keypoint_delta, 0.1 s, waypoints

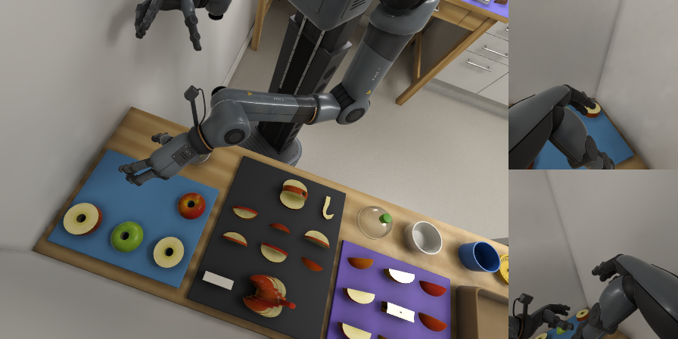R -125 410 480, 3 37 -93, -88 -44 -20, 96, tips 17 -13 122, 29 106 123, 6 107 125, -18 107 121. L -178 531 240, -72 63 27, 42 9 90, 86, tips 17 4 123, 28 -98 125, 6 -98 125, -13 -40 66. Base. Camera 660, 14 92 38, 99 -15 0

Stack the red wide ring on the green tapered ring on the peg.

R500500500499501500499500501 L438523434503502502500502493t500501500i500500500m500499500r500500500 B500500501
